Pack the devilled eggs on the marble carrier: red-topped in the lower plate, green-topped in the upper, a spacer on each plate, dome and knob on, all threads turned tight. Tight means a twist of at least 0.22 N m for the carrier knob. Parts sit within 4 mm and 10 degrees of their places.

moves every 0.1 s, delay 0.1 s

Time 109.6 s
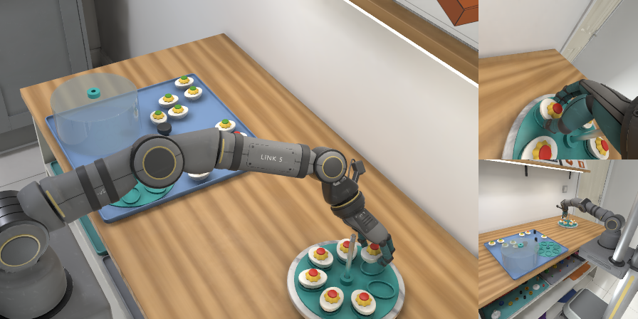C539 R567738470515598513564500423033t513515604i520561606m506561606e464678467

R500501499
hold
hold
hold
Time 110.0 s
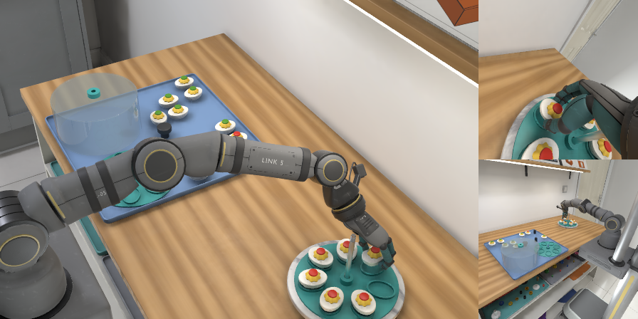C539 R567739469516598513564500423033t513515604i520561606m506561606e465679467

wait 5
R501503499500501500500
R502507499
R502509499
R501509500
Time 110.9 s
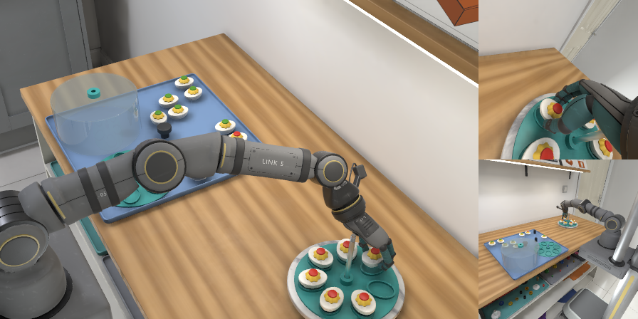C539 R567740469516598513563500423033t512515604i520561606m506561606e465680466

R500509500
R500508500
hold
hold
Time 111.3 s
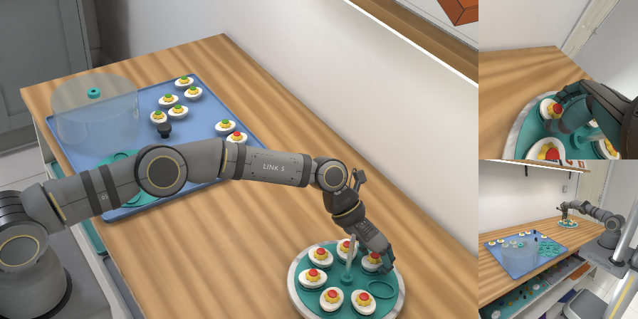C539 R567743469516598513563500423033t512515604i520561606m506561606e466682466

R500501499
hold
hold
hold
hold
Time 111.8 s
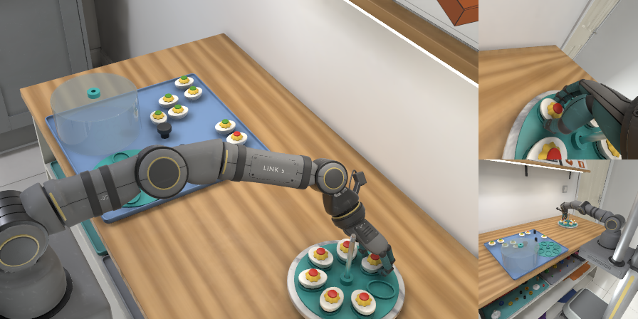C539 R567744469516598513563500423033t513515604i520561606m506561606e466683466

hold
R499500500
hold
hold
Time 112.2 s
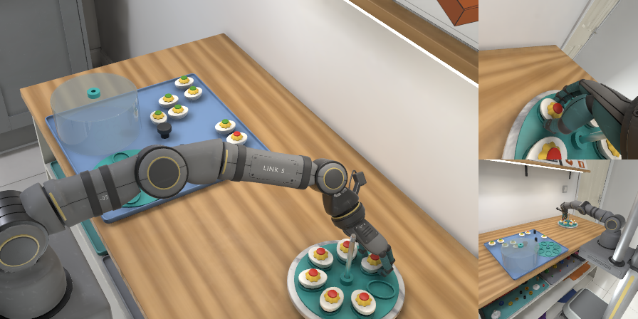C539 R567744469516598513563500423033t513515604i520561606m506561606e466683466

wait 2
Rt501500500i500502500m500502500
Rt500496500i500506500m500506500
R500500500500501500500t500494500i500508500m500508500
Rt500495500m500507500
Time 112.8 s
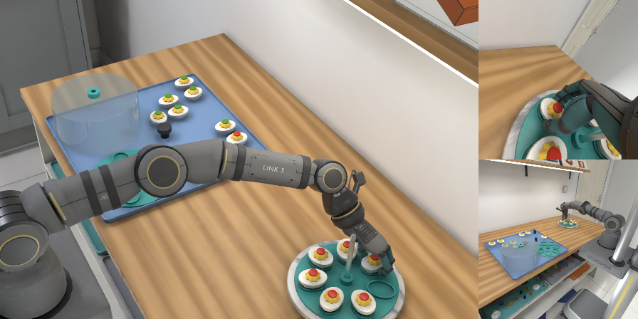C539 R567744469516598513563500423037t513514605i520563606m506563606e465682466

R500499500i500504500
R500493499
R500487500
R500477501501499500500
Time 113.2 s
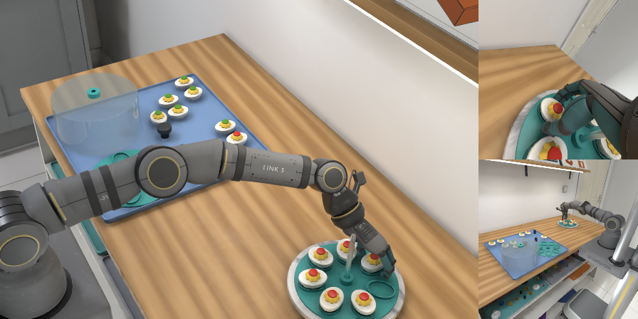C539 R567744469516598513563500422048t513509605i520570606m506570606e465683466

R498470504501497500500
R491466513500491500500
R483467525500485500500
R474472538500480500500
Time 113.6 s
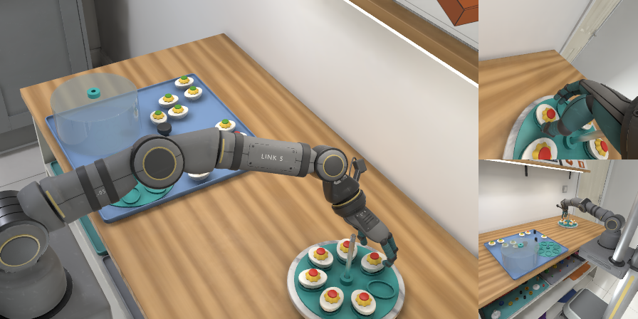C539 R566735471516598514566501424048t513509605i520570606m506570606e464676467

R468478546500478501500
R465484552500477501500
R463488555500477501500
R463491556500477500500
